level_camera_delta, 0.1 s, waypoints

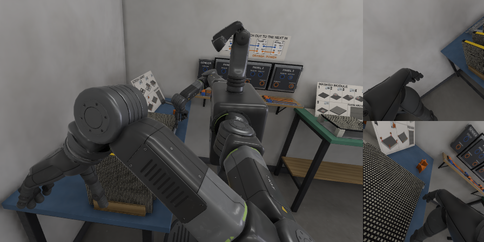R 23 576 1134, 0 100 1, 23 -1 97, 94, tips 15 -8 124, 23 101 126, 6 101 126, -10 40 66, -22 39 59. L -183 301 259, 0 100 0, 99 0 -13, 96, tips 15 12 123, 21 -106 124, 4 -106 125, -13 -107 122, -28 -104 102. Base. Camera 651, 3 44 90, 100 -7 0

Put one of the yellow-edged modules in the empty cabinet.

R500505500500500500499t500500500i500500500m500500500r500500500l500500500 L500500500 B500500500
